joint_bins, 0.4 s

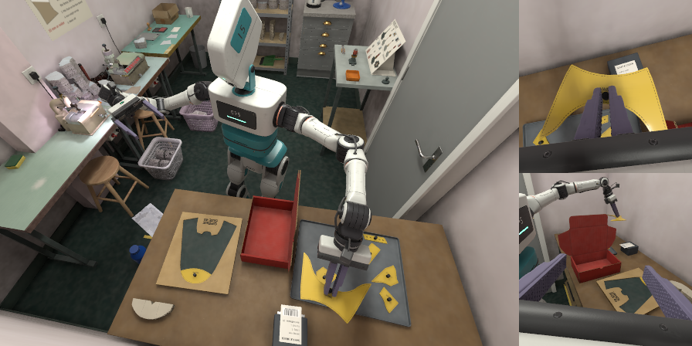R joints 28 59 15 99 -44 94 -39, 392 -278 428, 14 96 -23, 98 -16 -10, 128. L joints 119 61 -112 52 -82 71 3, 610 604 318, 48 11 -87, 22 -97 0, 12. Torso joints 384. Base. Camera 843 507 1078, -54 -31 -79, -48 88 -2

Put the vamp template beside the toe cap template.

128 128 128 128 128 128 128 255 127 82 127 118 116 138 195 0 128 128 128 128
